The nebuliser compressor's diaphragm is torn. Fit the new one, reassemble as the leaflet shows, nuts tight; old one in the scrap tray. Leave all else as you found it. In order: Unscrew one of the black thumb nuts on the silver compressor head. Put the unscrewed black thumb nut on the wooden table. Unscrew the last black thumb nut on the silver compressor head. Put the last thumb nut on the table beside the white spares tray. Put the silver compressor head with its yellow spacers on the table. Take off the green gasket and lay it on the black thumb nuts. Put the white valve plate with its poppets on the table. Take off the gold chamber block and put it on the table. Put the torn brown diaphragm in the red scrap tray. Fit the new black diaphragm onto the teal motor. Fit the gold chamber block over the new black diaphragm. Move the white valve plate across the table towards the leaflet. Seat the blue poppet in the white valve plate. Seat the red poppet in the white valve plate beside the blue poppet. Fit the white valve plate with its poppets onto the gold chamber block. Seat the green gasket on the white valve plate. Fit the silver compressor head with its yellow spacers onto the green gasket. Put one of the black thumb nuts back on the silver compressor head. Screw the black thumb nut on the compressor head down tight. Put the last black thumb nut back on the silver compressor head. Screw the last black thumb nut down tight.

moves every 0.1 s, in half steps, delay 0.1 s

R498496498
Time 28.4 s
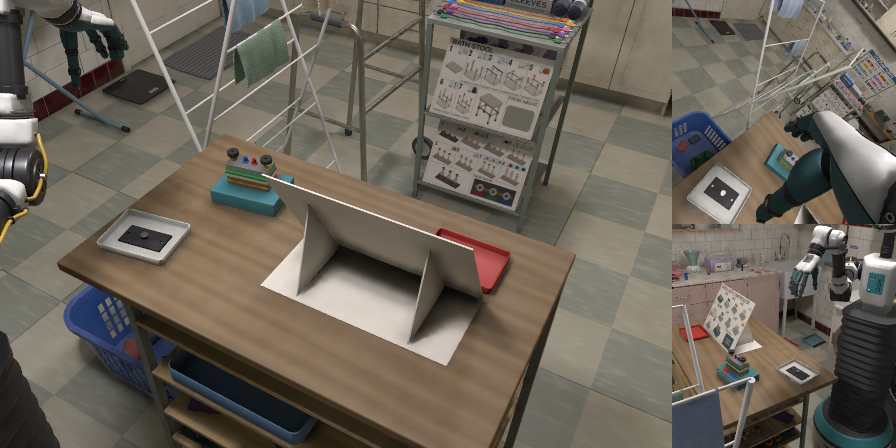C541 R383642530500600500523500597096t515488623i521606624m504606625r487607622l472604602e364657464

B503501501
B509503503
B518507505
B526510508
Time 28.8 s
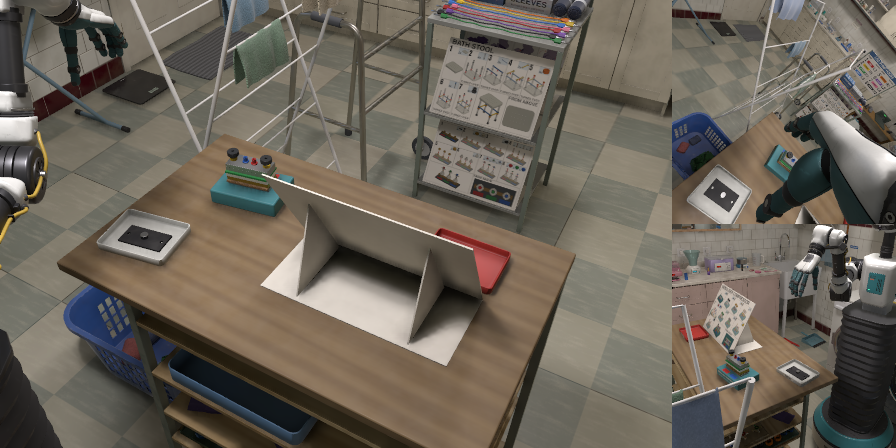C541 R382641532500600500522500597096t515488623i521606624m504606625r487607622l472604602e364657466

B532512510
B537514511
B541516512
B541516513
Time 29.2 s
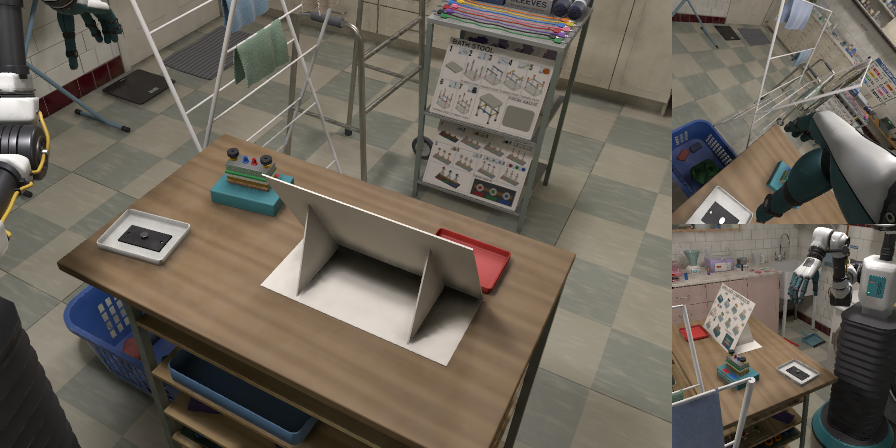C541 R375642551500600500519500598096t515488623i521606624m504606625r487607622l472604602e359657481

B539515512
B535514511
B531512509
B524509507
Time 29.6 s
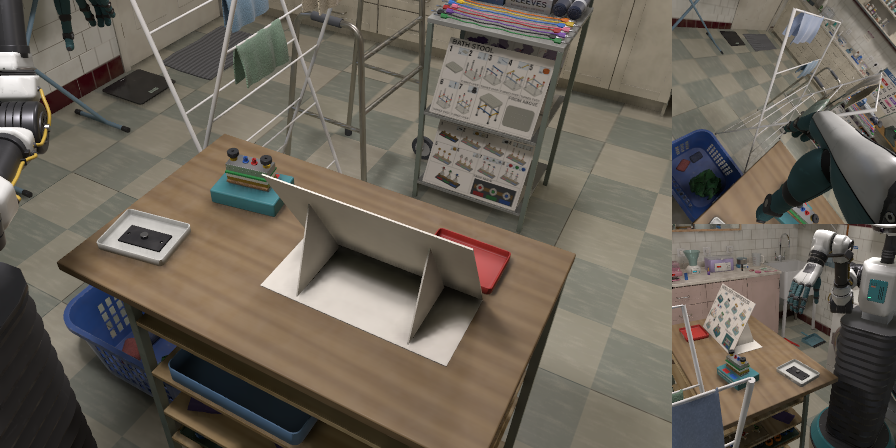C541 R367642570500600500516500599096t515488623i521606624m504606625r487607622l472604602e353657500

B514505505
R499496492 B506502502
hold
hold
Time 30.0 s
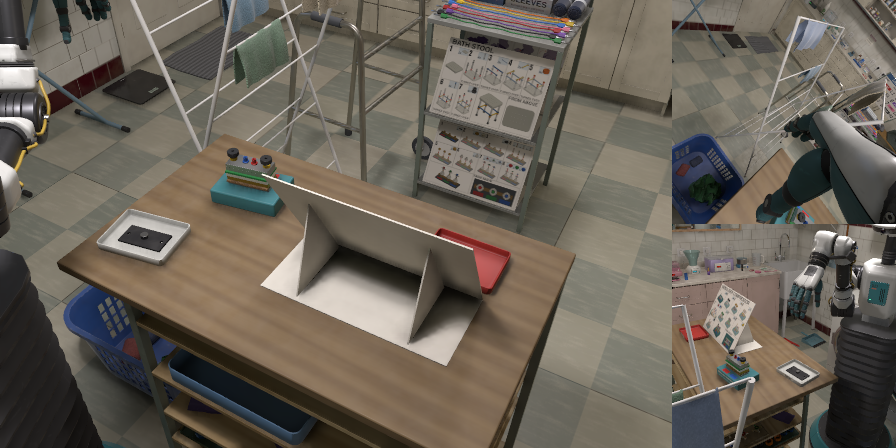C541 R364642576500600500515500599096t515488623i521606624m504606625r487607622l472604602e350657508

hold
hold
hold
hold
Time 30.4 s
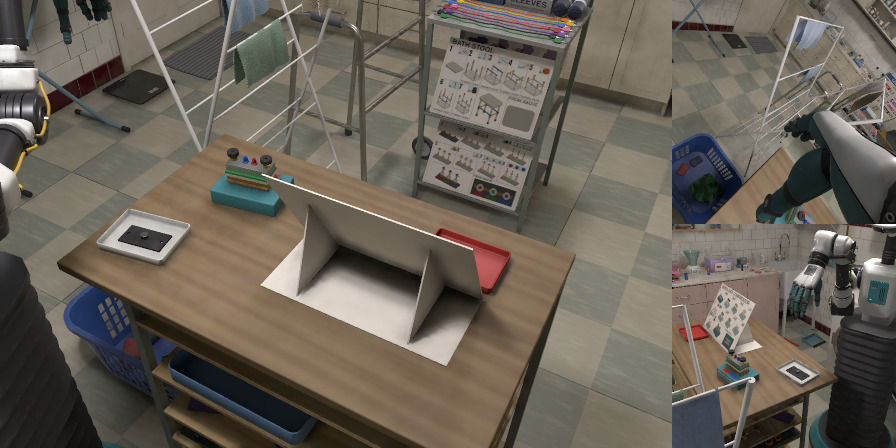C541 R364642576500600500515500599096t515488623i521606624m504606625r487607622l472604602e351657508

hold
hold
hold
hold
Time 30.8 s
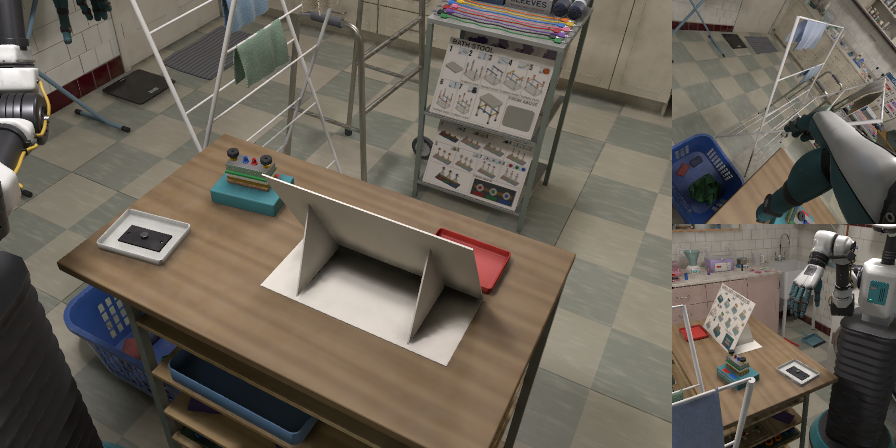C541 R364642576500600500515500599096t515488623i521606624m504606625r487607622l472604602e351657508

hold
R502500500
R516510505500502500500
R539526509500506502500
R559542513498510504500
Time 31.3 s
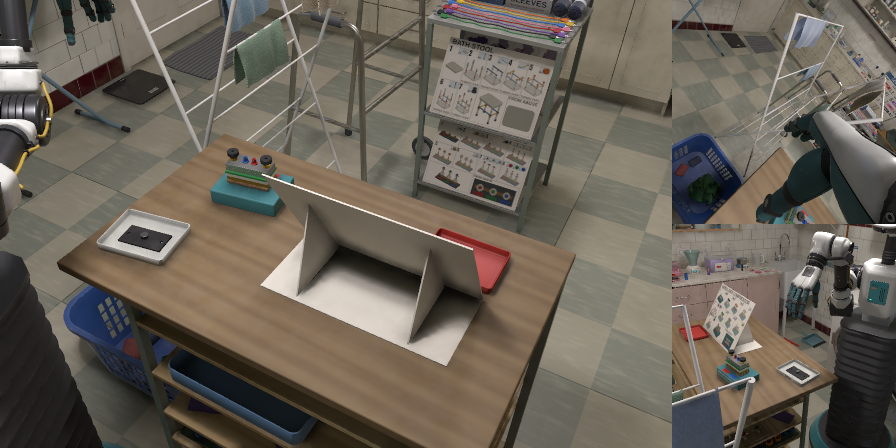C541 R367644577500600500516500599096t515488623i521606624m504606625r487607622l472604602e352658508

R580558518498514504500
R600570518498516504500
R615582511500518504500
R629588504500518502500
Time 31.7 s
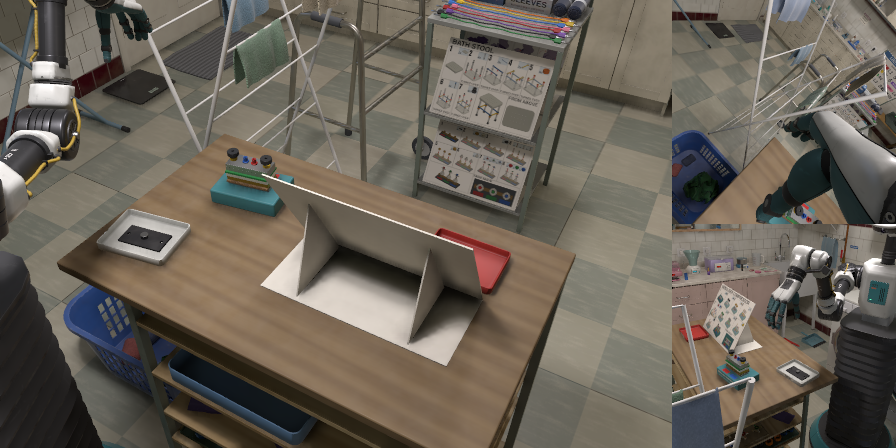C541 R385657580496600499525502597096t515488623i521606624m504606625r487607622l472604602e363665508

R638594493500520500500
R643592483500522500500
R644590473500522500500
R640582463500520498500
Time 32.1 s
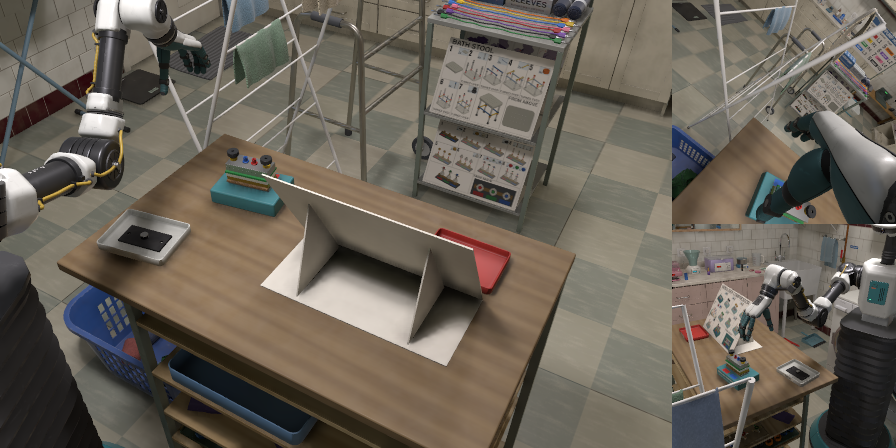C541 R414677578495600499539503592096t515488623i521606624m504606625r487607622l472604602e381677502

R633574455500518496500
R625564452502518496500
R611550451502516496500
R593538453502514496500
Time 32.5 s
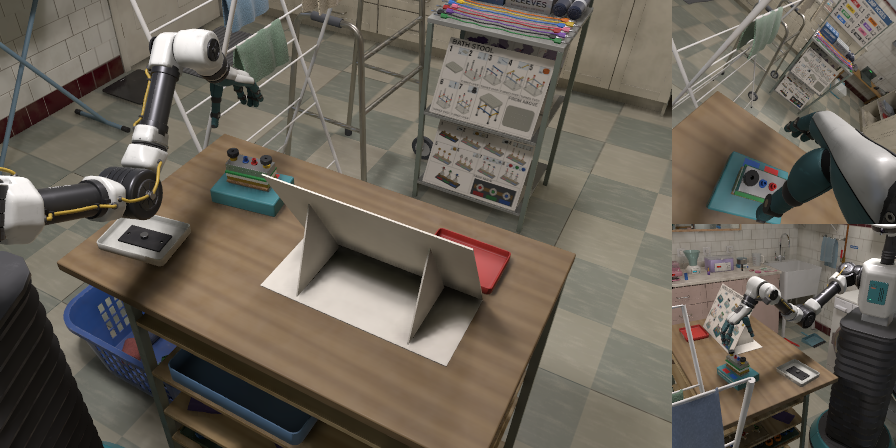C541 R441692569497600499551502586096t515488623i521606624m504606625r487607622l472604602e399687491

R575528458502512494500
R555520466500508496500
R536510477500504498500
R519502486500502498500
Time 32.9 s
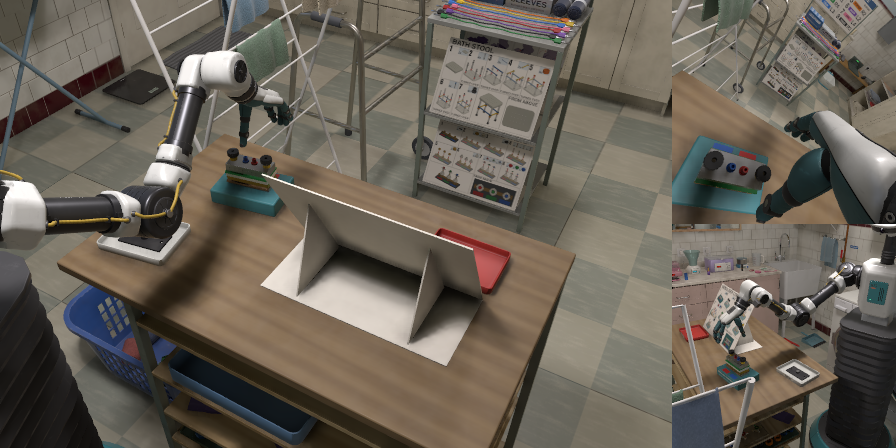C541 R456698562499600500557501583096t515488623i521606624m504606625r487607622l472604602e410690481

hold
hold
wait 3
R496494496
R494492496
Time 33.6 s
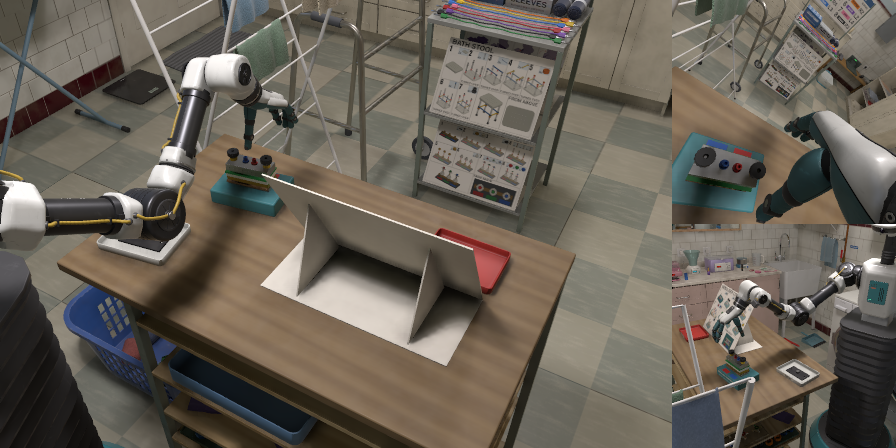C541 R458699561500600500557500582096t515488623i521606624m504606625r487607622l472604602e411690480

hold
hold
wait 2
Rr500499500
Ri501500500m501500500r500480501l501492504
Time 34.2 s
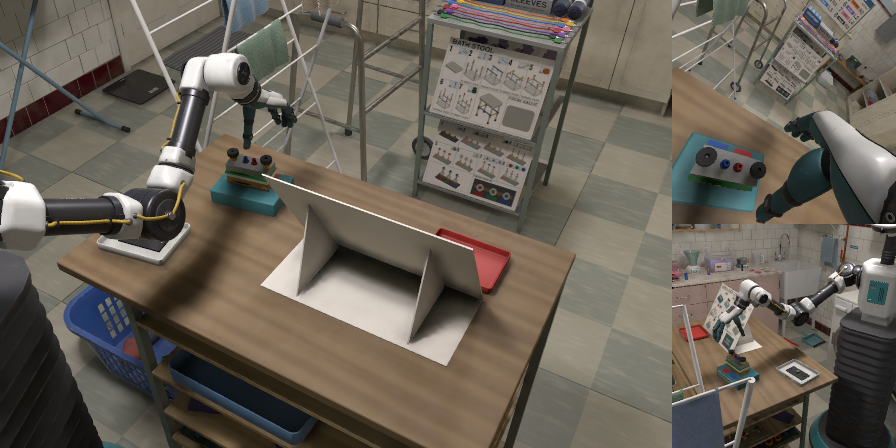C541 R457698561500600500557500582096t515488623i521606624m504606625r487607622l472604602e411690480

Ri502500500m502500500r501448487l503463506
Ri502500500r502438457l507439486
Rr502459447l506447460
Rl504474456
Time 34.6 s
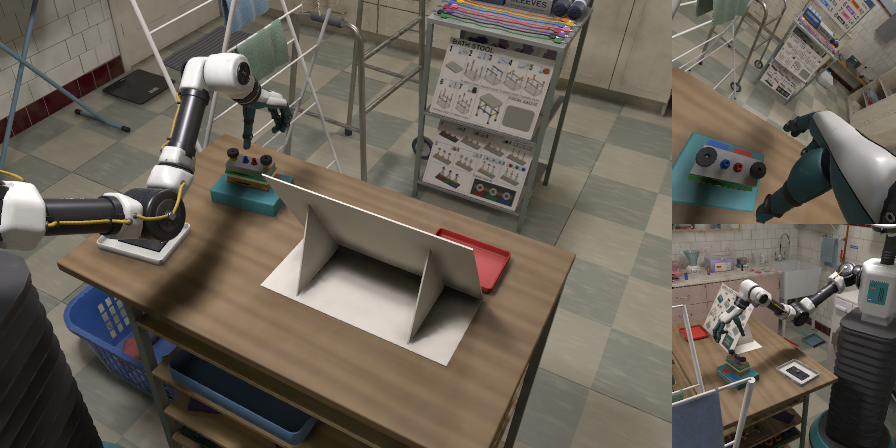C541 R457698561500600500557500582096t515488623i523605624m506606625r489544593l477551599e411690480

Rr501499488l500497474
Rr500500498l500500492
R498498498t500505501i500493501m500494500r500500497l501501495
R498514498t500512501i500485501m500488500
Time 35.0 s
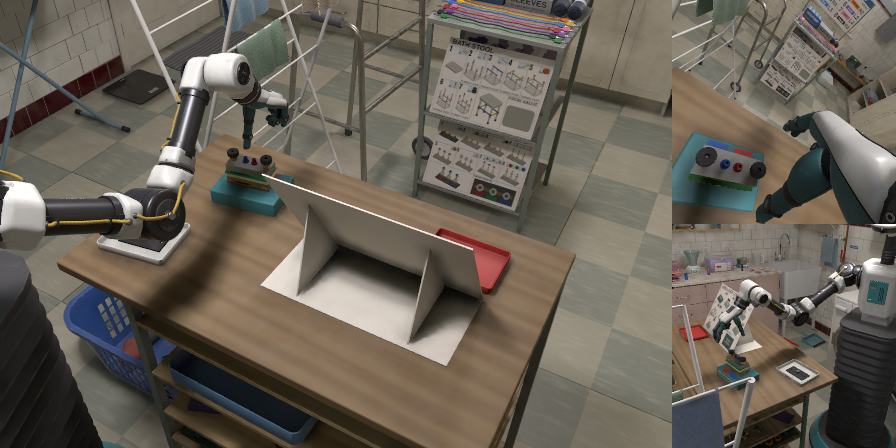C541 R457698561500600500557500582096t515488623i523605624m506606625r490540569l478538563e411690480

R496534498t500513501i501486501m500488500
R496548498t500513500i501489500m500488500l500500499
R496548498t500512500i500489500m500488500
R496528498t500513500i500489500m500488500
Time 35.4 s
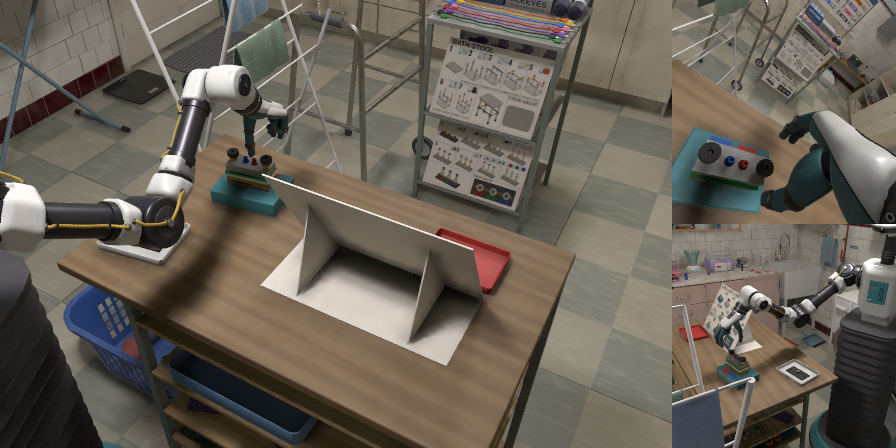C541 R457706561500600500557500582070t515504624i524588626m506591625r490540566l479539560e411693478

R496508498t500513500i500489500m501488500
Rt500511500i500494500m501488500
Rt500503500i500494500m500495500
Rt500502500m500496500
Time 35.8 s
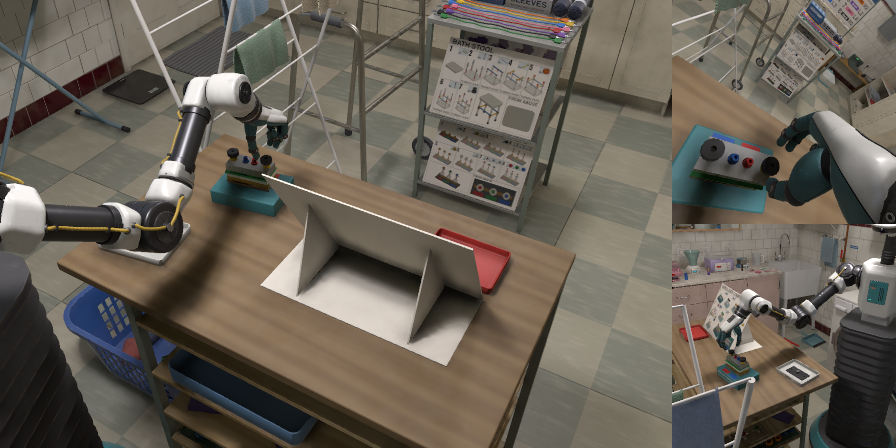C541 R457709561500600500557500582042t515519624i524576626m507575625r490540566l479539560e410695477

Rt500499500i500499500m500499500
Rt500509499i499495499m500494499r500501498l500500499
R498502498t500502500i500499500m500499500r500501500l501500500
R498520498t500508499i500496499m500496499r500500499
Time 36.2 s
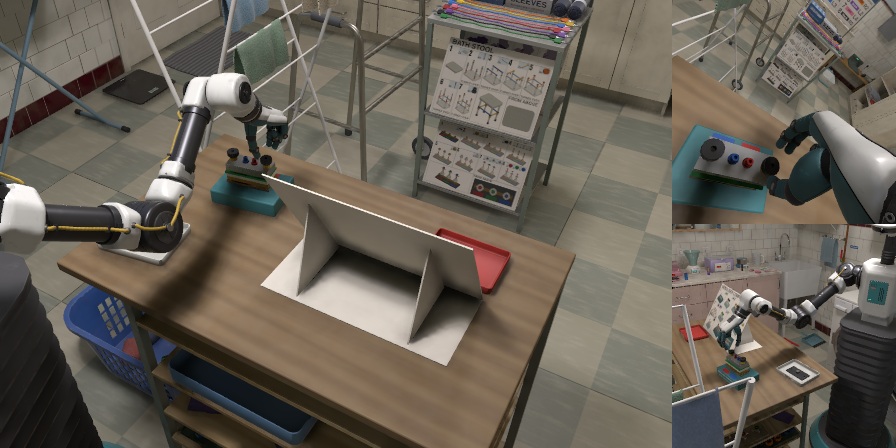C541 R457709561500600500557500582034t515522624i523571625m506571625r490540565l479539559e410695477

R498532496t500498500i500502500m500502500r500500501l500500501
R498526496
R498512498
hold
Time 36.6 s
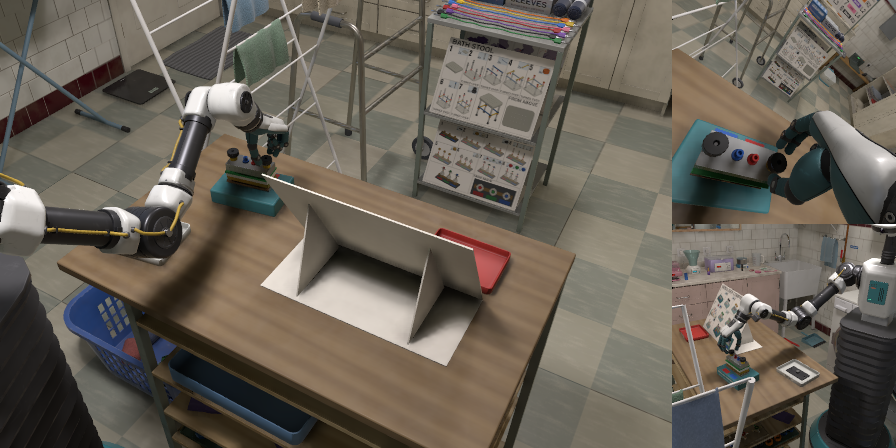C541 R457714561500600500557500582035t515522624i523572625m506572625r490540566l478539560e410697475

hold
R498496498t500503500i500497500m500497500
R498498498t500504500i500496500m500496500
Rt500504500i500496500m500496500
Rt500503500i500496500m500496500
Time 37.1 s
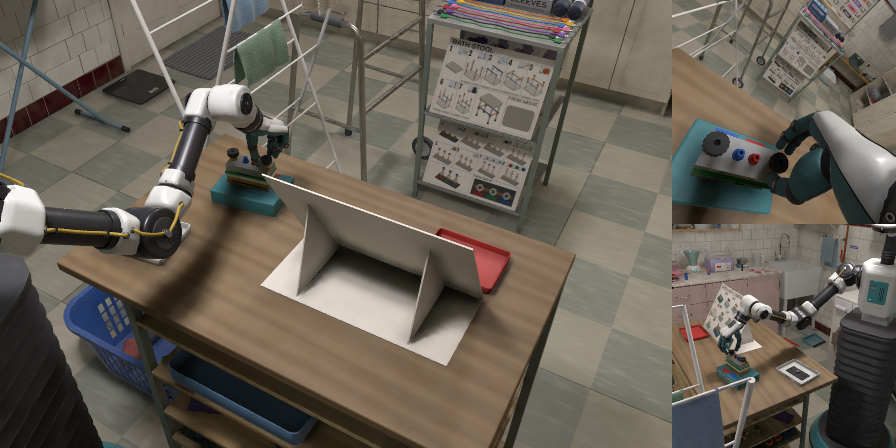C541 R457715561500600500557500582031t515524624i523570625m506570625r490540566l478539560e409697475

Rt500503500i500496500m500496500
Rt500503500i500496500m500496500
Rt500501500i501500500m500500501
R498496498t500504499i500499499m500499499r500500499l501500499
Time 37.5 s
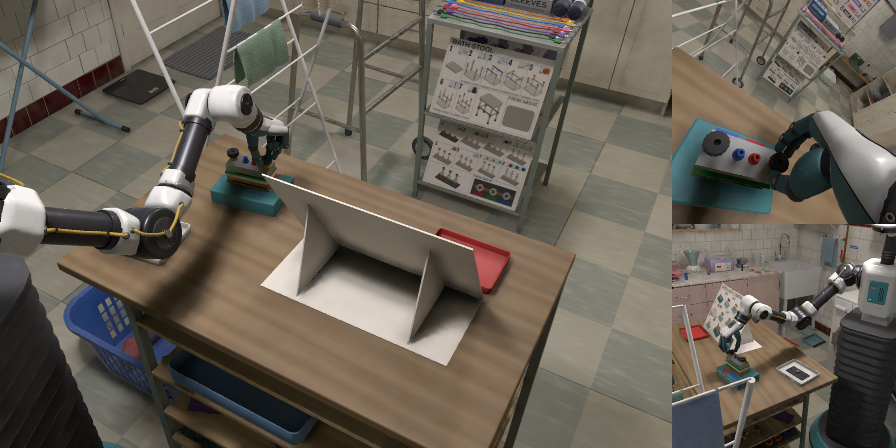C541 R457715561500600500557500582023t515527624i523565625m506565625r490540566l478539560e409697475

Rt501511497i499496499m500496498r500500497l501500497
Rt501518495i499492498m499492497
Rr500500497l501500497
Rt501518495i499492498m500492498r500500497l501500497
Ri499491498
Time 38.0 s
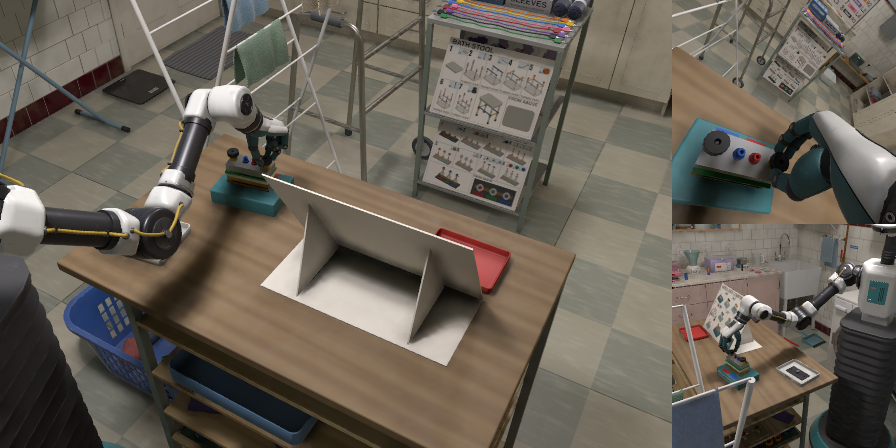C541 R457715561500600500557500582019t515529624i524563625m506564624r490540563l479539557e409697475

Rm500492497r500500497l500500498
Ri499492498r500500497l500500498
Rt501515496i499494498m500494498l500500498
R498496498498484500500t501511497i499496498m500496498r500501497l500501498
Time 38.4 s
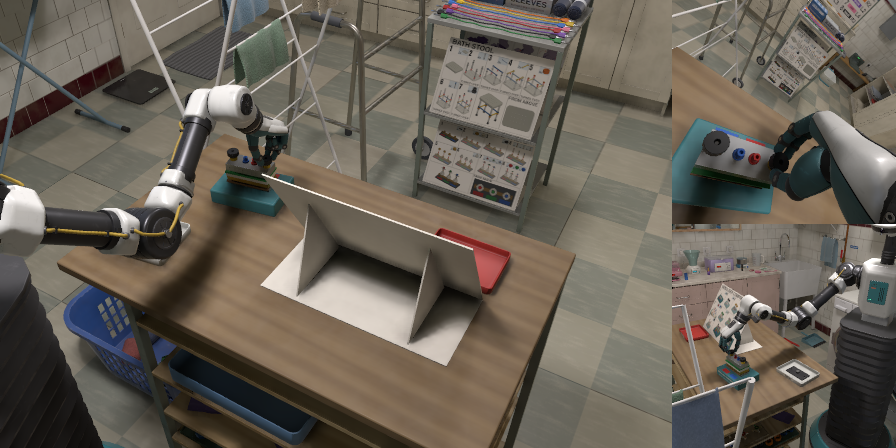C541 R457715561500600500557500582019t515529624i524563625m506563625r490540560l479539554e409697475

R498496498498448500500t501510498i499496499m500497499
R498496498500418500500t500509498i499496499l500501499
R498496498502402500500t500513496i499494498m500495498r500501499l500501499
R498496498502402502500
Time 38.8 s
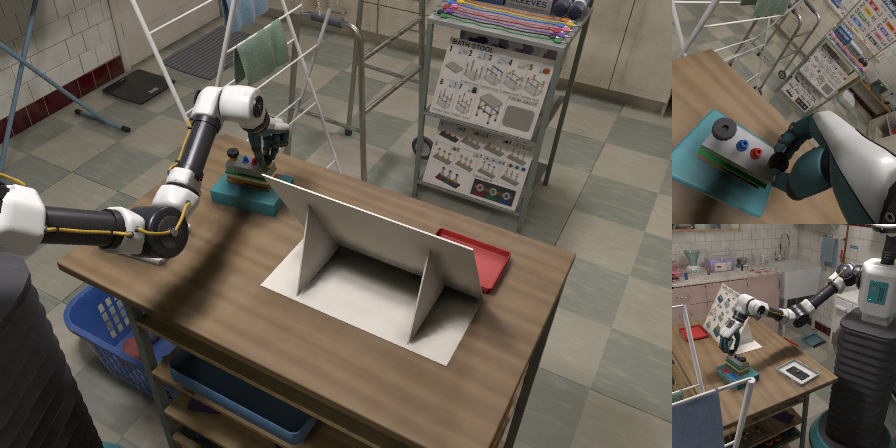C541 R457715561500600499529501596020t516529624i524564625m506564625r490541557l479540552e414695473

R498496498500410502500t499514496i499493498m500494498r499502499l500501499
R498496498500420500500i499492498
R496494498502446500500t500506498i500497499m500497499r500501500
Rt500499500i500501500m500501500r501499500l500499501
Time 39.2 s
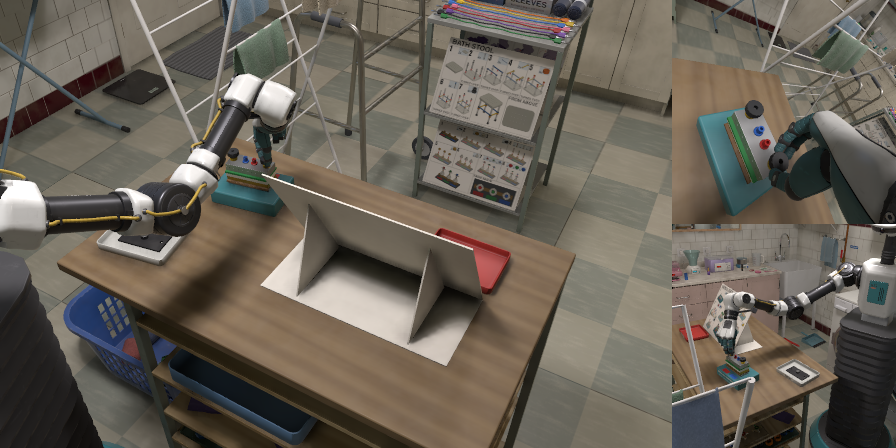C541 R457715561501600499467501594019t517529624i524564625m506563625r490542556l478542551e420683478

Rt500498500i500503500m500503500
R498494496500504500500t500496500i500505500m500505500r500499500
R498494498500530500500t500497500
R498492498500562500500m500503500r500500501
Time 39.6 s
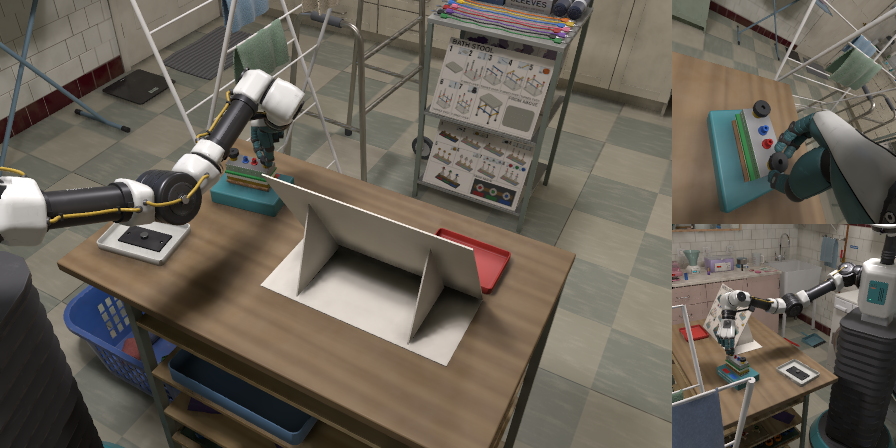C541 R457715561500600500458500591025t517526624i524566625m506566625r491542556l478541552e420680479

R496492496500584500500t499499500i500501500m500502500r500498503l501499504
R496492496500596500500i500501500r500499506l501499503
R494496498500604498500t499499500l501498503
R496498500500612498500r500500503l500499504
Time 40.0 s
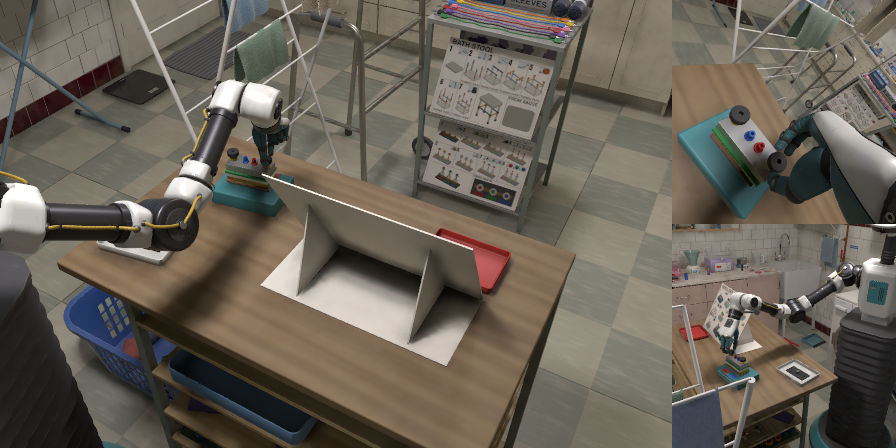C541 R457714560500600499510501600030t516524624i524569625m506570625r491540560l478540554e417692472

R496498502500620498500r500500502
R498498500500624498500r500500502l500501503
R496498498500626498500l501500502
R496498498498614498500r500500502
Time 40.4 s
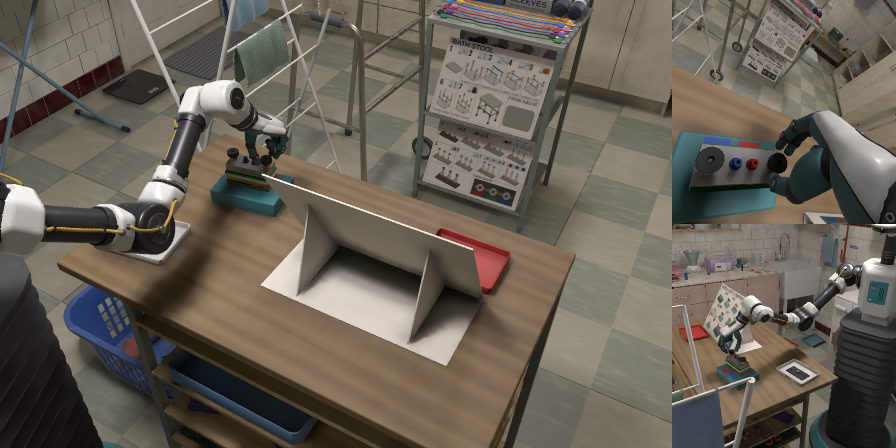C541 R457714561499600500580500560031t516524624i524569625m506570625r491540563l478539558e404697480

R496500498498600498500
R498500498498588498500t499501500m500499500r499500502
R498498496498560498500t499504500i500497500m500496500
hold
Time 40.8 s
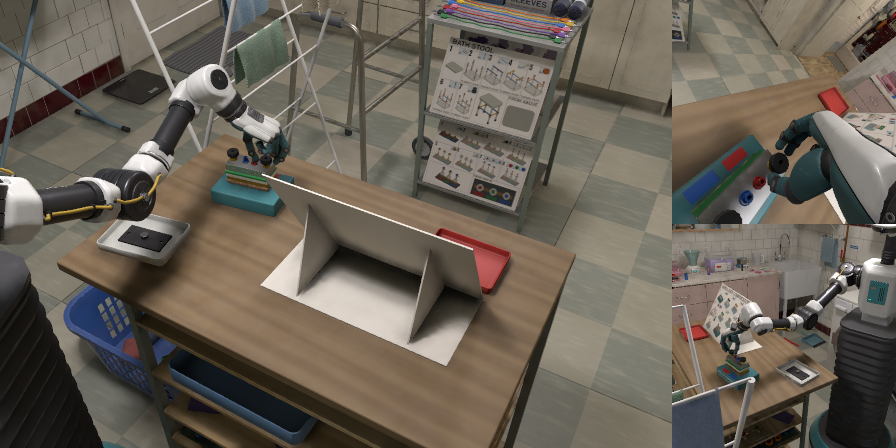C541 R457715561500600500600500491031t515524624i524570625m506570625r490540566l479539560e395686493

R496496496498502500500t501504500i500497500m500496500
R496496498500494500500t500499500i500497500
R498496498500472500500t500503499i499500500m500499500r500500499
R498496498500442500500t501509498i499498500m500497499r500500497l500501498
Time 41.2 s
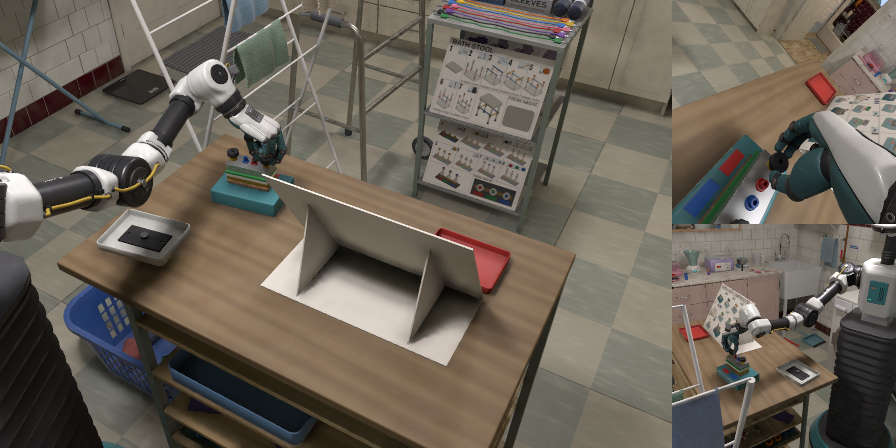C541 R457715561500600499598500481024t515527624i524566625m506565625r490540566l479539560e395683495

R498496498500418500500t501510498l501500497
R500496498500398502500t500507499r500500497l501500497
R500496498500382502500t499508498i500497499m500496498r500500497l501500497
R500496498502374500500t499511497m500495498r500500497
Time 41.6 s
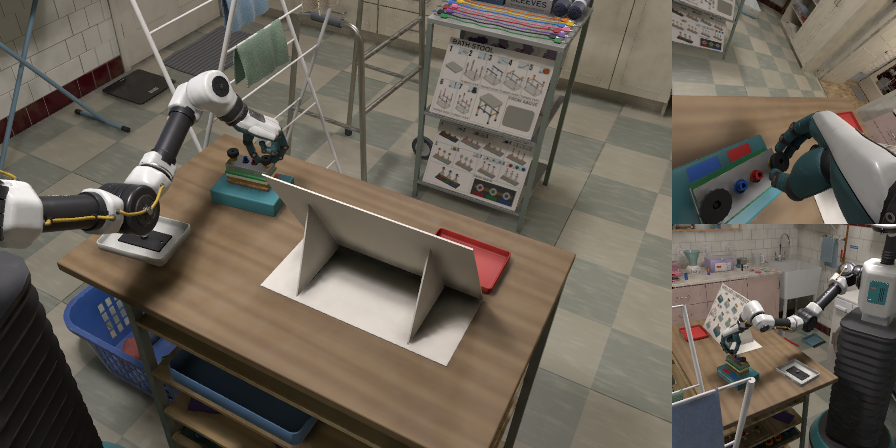C541 R457715561500600499594501534021t516529624i523565625m506565625r490540563l479539557e399694485

R498496498502374500500t500513496i499496499r500500497l500500498
R498494498500380502500t500515496i499496499m499494498r500501497l500500498
R498494498500390502500t500516495i499494498m499493497l500501498
R498494500502398502500t499515495r500501498l500501498
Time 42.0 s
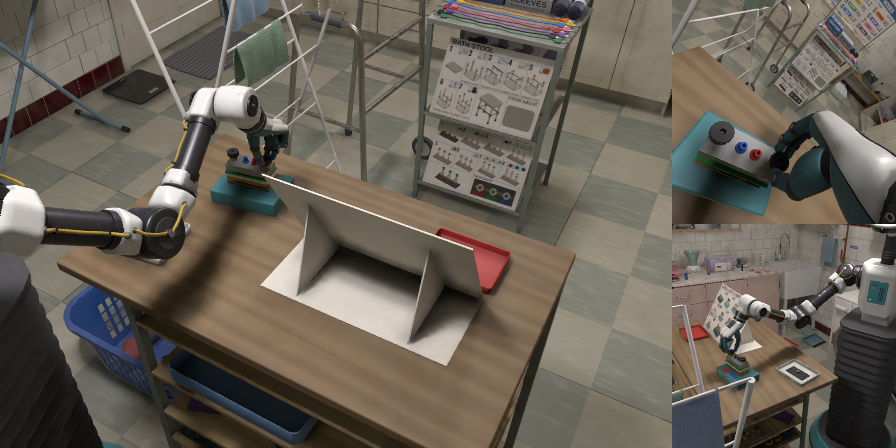C541 R457715560501600498536501593020t516530624i523565625m506565624r490540560l479539554e413696473

R498494500502410504500t499517495i499492498m500491497r500501498
R500494500502416504500l500501498
R498494500502436502500t500509498i500496499m500496499l500500499
R498492498t500501500i500501500m500501500r500499501l500500501
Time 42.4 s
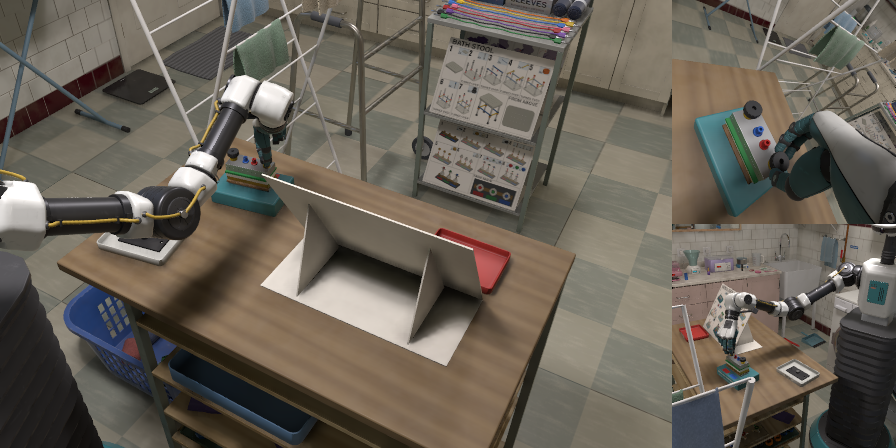C541 R457715560500600499471501596019t516530624i523564625m506563624r490541557l478540552e420684477

Rt500498500i500503500m500503500
R498494498500504500500t500498500i500504500m500504500
R498494498500524500500
R496494498500556500500i500501500
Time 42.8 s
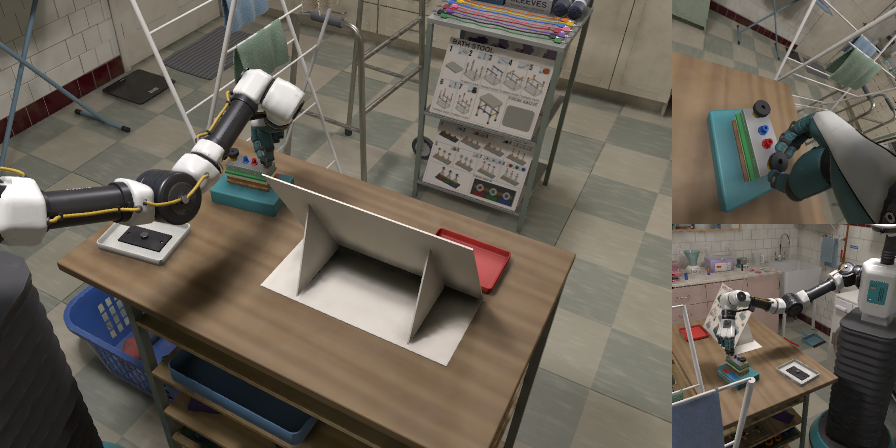C541 R457715561501600499458501591025t517527624i523567625m506566624r490540558l478540553e420680480

R496492496500580500500i500499500
R496492496500594500500
R496494498500600500500
R496498500500608500500t499498500i500501500m500501500r500500502l501499502
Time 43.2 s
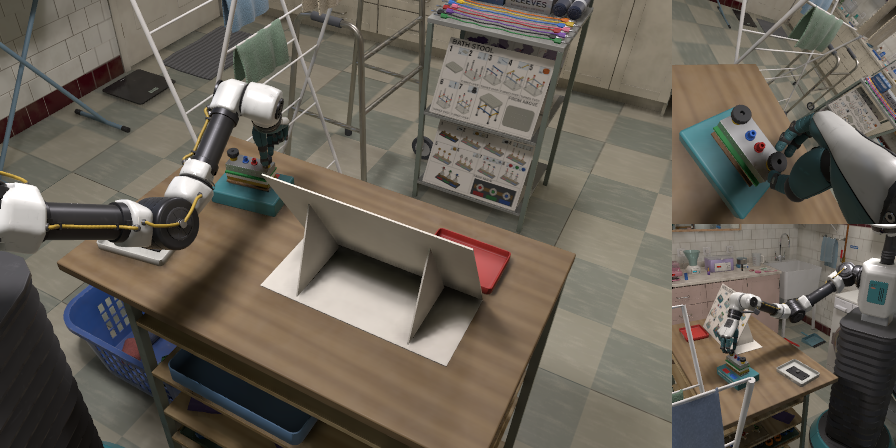C541 R457714560500600499507501600026t517526624i523567625m506568624r490540558l478540553e418691473

R496498500500618498500i500502500m500502500l501499504
R496498498500626498500t499498500i500503501m500502501r500501504l500500503
R496498498498626498500t499498500r500500504l500500503
R498498500498618498500r500500504
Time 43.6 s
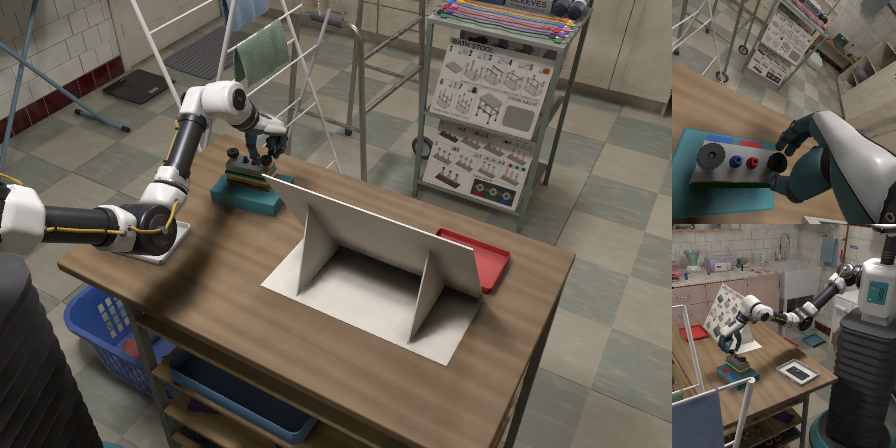C541 R457714560499600500577501564030t516525624i523569625m506569625r490540561l479539556e405697479

R498500500498604498500m501500500r500499503l500500502
R498500498498590498500r500500502l500500502
R496498496498566498500t500505500i500494500m500495500
R496496496498532498500m500495500
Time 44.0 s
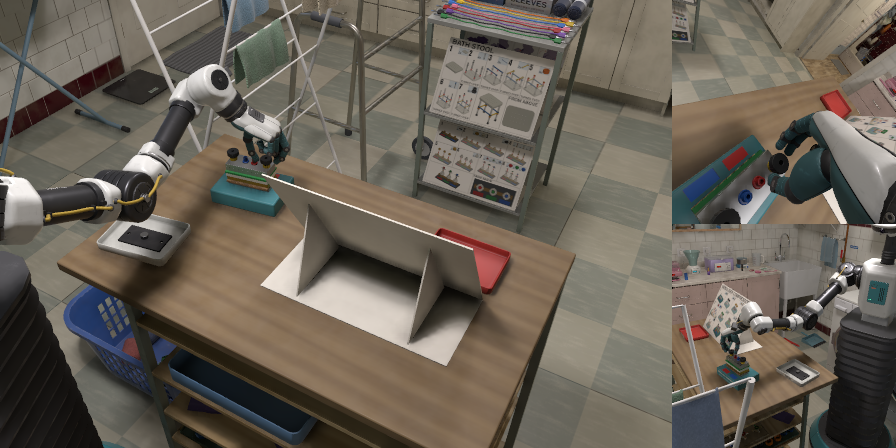C541 R457715561499600500600501494032t515523624i524570626m506570625r490540565l478540559e396687493

Rm500495500r500500501
R498496496500496500500t500501500m500499500
R498496498500476500500t500507498i500496498m500497498r500500499l501500499
R498496498500446500500t501515496i499492498m500494497r500500497l501500497
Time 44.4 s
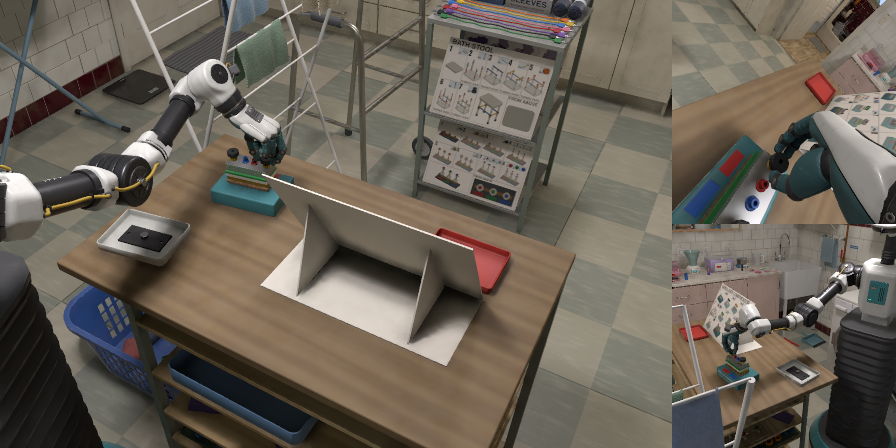C541 R457715561500600500598500481023t515527624i524565626m506565626r490540566l478539559e395683495

R498496496500422500500t501519494i499491497m500492496
R498496496500402500500r500500497l501500497
R498496498500386502500i499491497m499491497r500500497
R500496498500376502500r500500497l500500498
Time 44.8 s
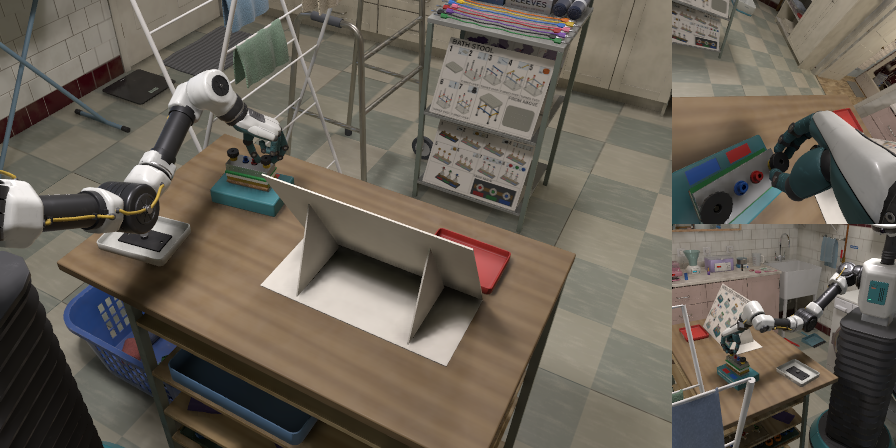C541 R457715561500600499596500530019t516529624i524563625m507564624r490540563l479539556e399694486

R498496498502372502500r500500497l500500498
R498494498502378500500t501518495m500493498r500500497l500500498
R498494498502388502500
R498494498500398502500r499501498l500501498
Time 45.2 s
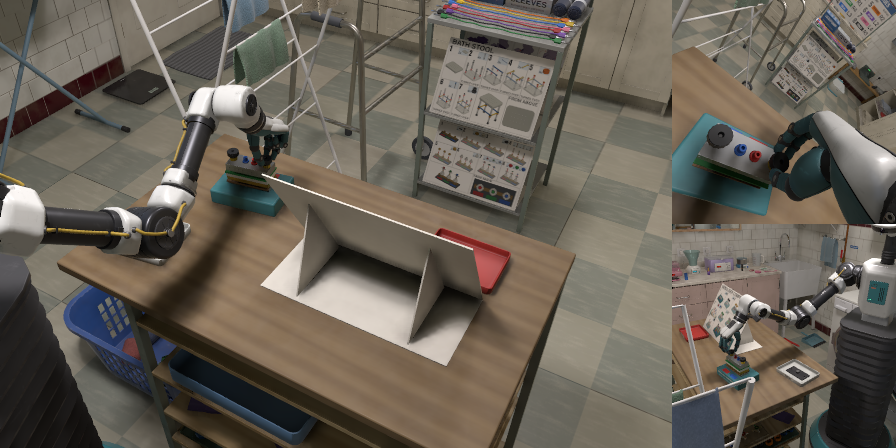C541 R457715561501600499539501592019t516529624i524563625m506563625r491540559l479540554e412696473

R498494498500406502500t500516495i498492498
R500496498502414502500t500513496i498493498m500494498
R498494498502430502500t500508498i499496499m500497499
Rt500502500i500499500m500499500
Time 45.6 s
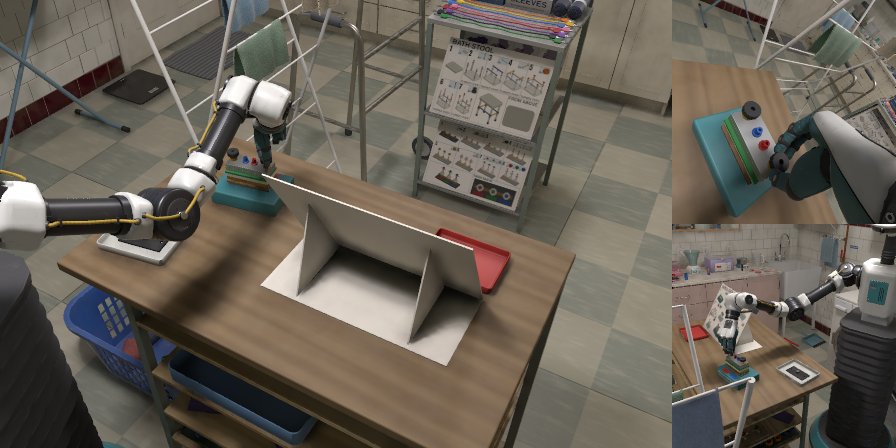C541 R457715561501600499473501596019t516529624i524563625m506563625r490540557l479541552e420685477

R498494498500494502500t500499500i501501500m500502500r500500501l500499501
Rt499497500i501504500m500504500
Rt499496500i500505500m500505500
hold
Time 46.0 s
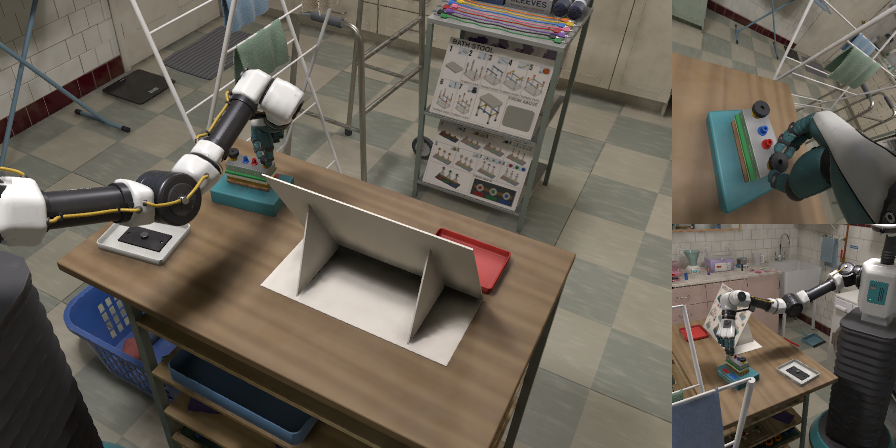C541 R457715561500600499459501591024t516527624i525565625m506566625r490540558l478540553e420680479

Rr500500502l501500502
R496496498500502500500i500501500m500501500r500500504
R496494498500528500500i500501500m500501500l500501504
R498492496500562498500l500500503
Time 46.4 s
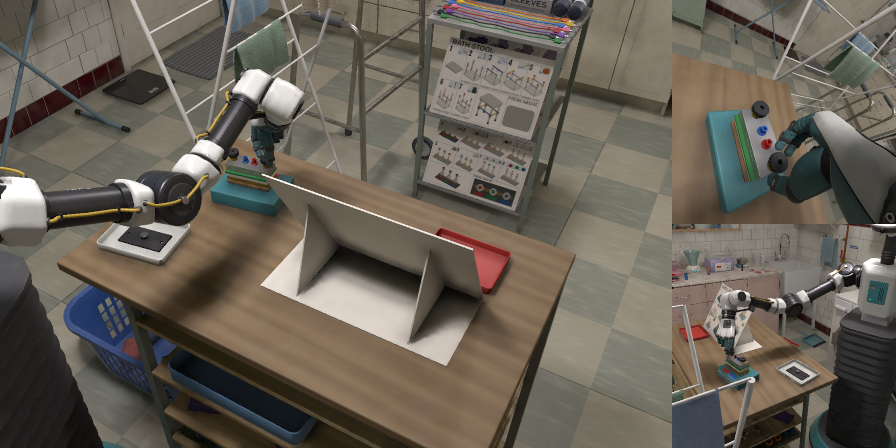C541 R457715561500600499460501592031t516524625i524569625m506569625r490540560l479540554e420680479

R498492496500586498500t499500500r500500502l500500503
R496494498500596500500r500500502
R494496500500604500500r500500502l500500502
R496498500500612498500r500500502
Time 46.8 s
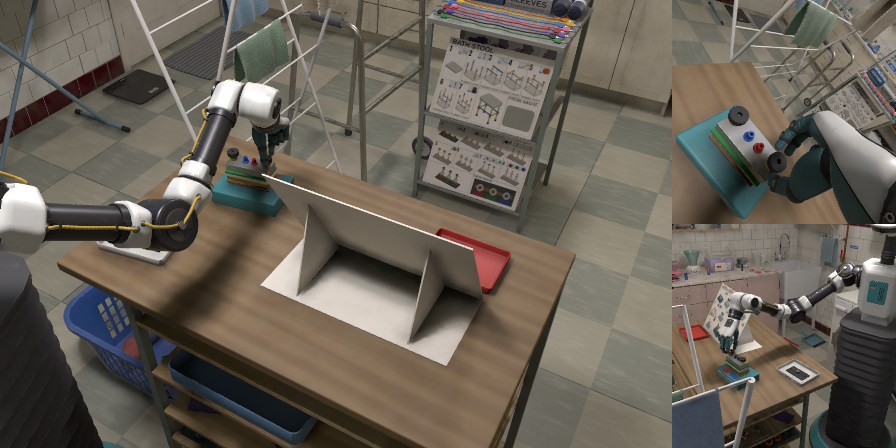C541 R457714560500600499512501599032t515523625i524570625m506570625r490540564l478540558e417692473

R496496500500620498500r500500502
R498498498500624498500l501499501
R498498498500626498500
R496500498498616498500
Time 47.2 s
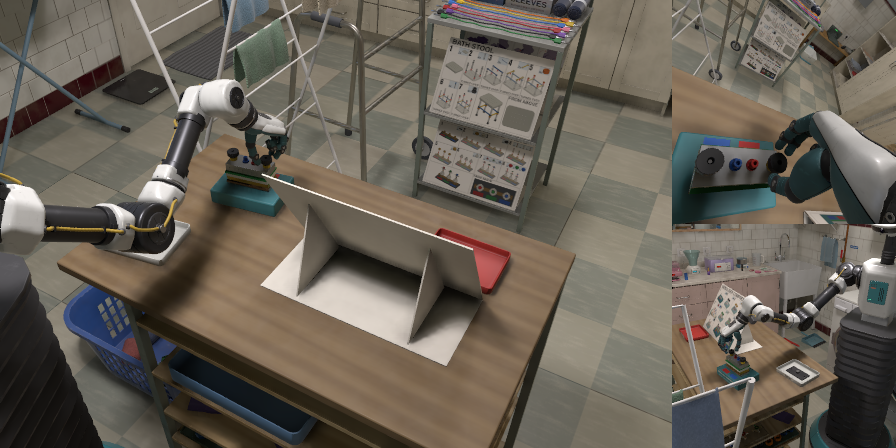C541 R457714561499600500581501559032t515523625i524570625m506570625r490540566l478539559e404697480

R496498498498602498500
R496498498498586498500t500505500i500495500m500496500
R496498498498554498500t500506500m500495500
Rm500495500
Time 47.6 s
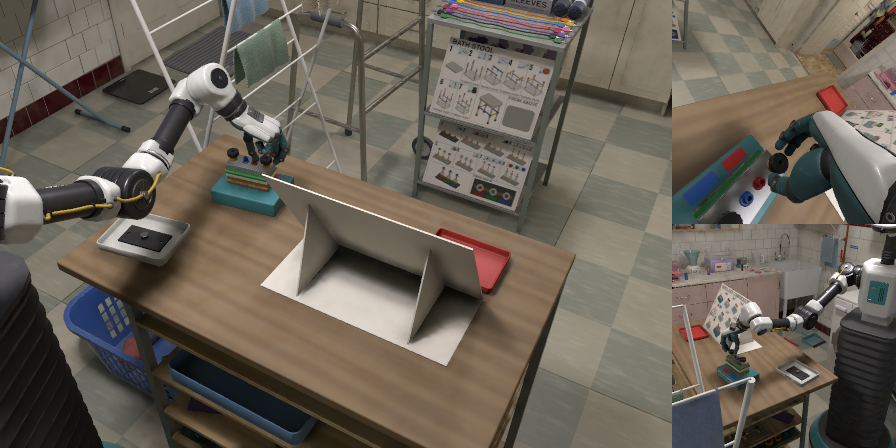C541 R457715561500600500599500489030t515524625i524569625m506569625r490540566l479539560e395685493

R498496496498500500500t500504499i499498499m500499499l500500499
R498494496500492500500t501508498i499497499m500498499r500500498l500500498
R498496498500466500500t501512496i499495498m500495498r500500497l501500497
R500496498500436500500r500500497
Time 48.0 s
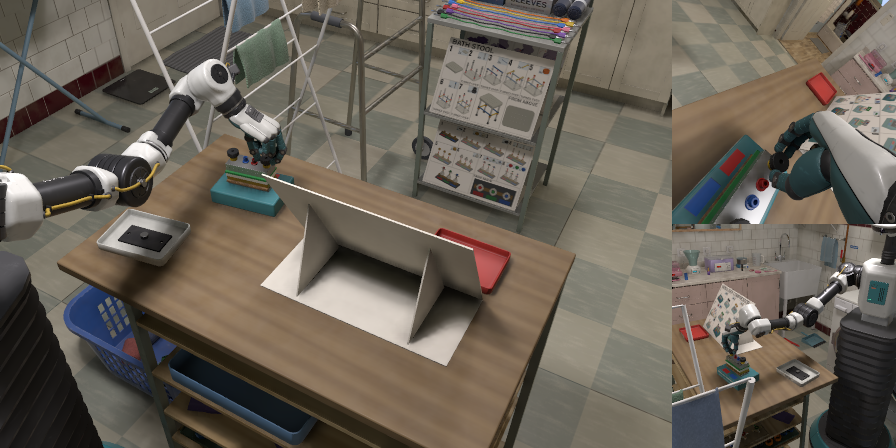C541 R457715561500600500598500482022t515529624i524565625m506566625r490540566l479539559e395683495

R500496496500412500500t500511497i499494499r500500497l501500497
R500496496500394500500r500500497
R500496498500382500500r500500497l500500498
R500496498500374502500r500500497l500500498
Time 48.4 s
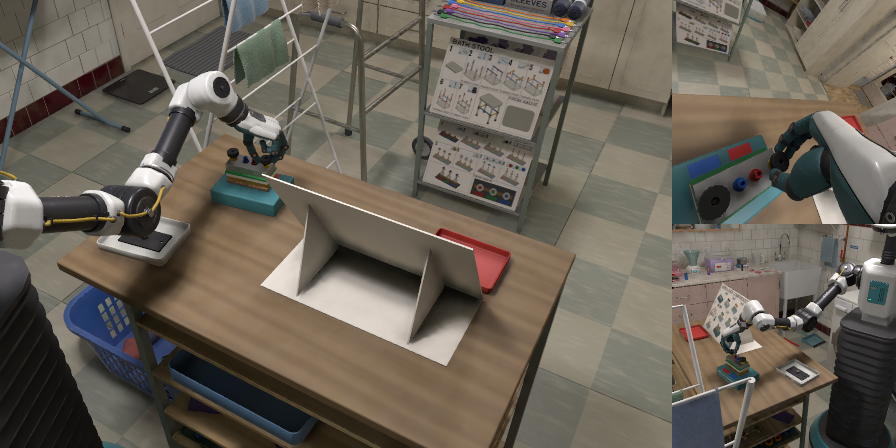C541 R457715561500600499593500537020t516529624i523564625m506564624r490540562l479539556e400695484

R498494498502374502500
R498494498502382502500t499512497r500501497l500501498
R498494498502388502500
R498494498502400502500
